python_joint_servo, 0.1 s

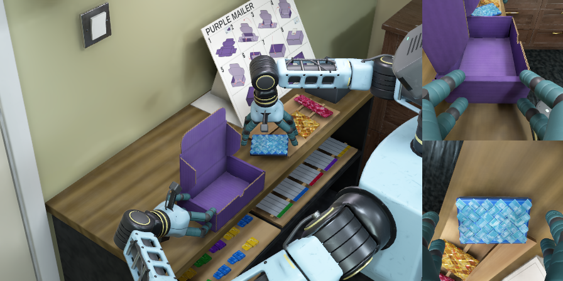R joints 76 31 -79 79 69 -100 10, 545 -196 854, 1 -20 -98, 81 57 -11, 112, tips 18 -67 130, 19 67 130, -19 67 130, -19 -67 130. L joints 33 54 -44 91 123 -60 10, 487 140 851, 9 -90 -43, -100 -9 0, 60, tips 19 37 131, 19 -38 131, -19 -38 131, -19 38 131. Torso joints 632. Base. Camera -275 907 1879, 54 -58 -61, -73 -69 1
right.servo_j([1.330, 0.542, -1.370, 1.383, 1.204, -1.744, 0.177])
right.gripper.move(0.112)
right.move_thumb(0.018, -0.067, 0.130)
right.move_index(0.019, 0.067, 0.130)
right.move_middle(-0.019, 0.067, 0.130)
right.move_ring(-0.019, -0.067, 0.130)
left.servo_j([0.577, 0.938, -0.775, 1.588, 2.154, -1.054, 0.170])
left.gripper.move(0.060)
left.move_thumb(0.019, 0.037, 0.131)
left.move_index(0.019, -0.038, 0.131)
left.move_middle(-0.019, -0.038, 0.131)
left.move_ring(-0.019, 0.038, 0.131)
torso.move(0.632)
base.move(0.000, 0.000, 0.000)

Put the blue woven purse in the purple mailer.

right.servo_j([1.295, 0.538, -1.397, 1.374, 1.151, -1.699, 0.194])
right.gripper.move(0.110)
right.move_thumb(0.018, -0.063, 0.131)
right.move_index(0.019, 0.062, 0.131)
right.move_middle(-0.019, 0.060, 0.131)
right.move_ring(-0.019, -0.060, 0.131)
left.servo_j([0.579, 0.933, -0.789, 1.581, 2.133, -1.054, 0.173])
left.gripper.move(0.062)
left.move_thumb(0.016, 0.041, 0.132)
left.move_index(0.019, -0.037, 0.132)
left.move_ring(-0.019, 0.039, 0.131)
torso.move(0.631)
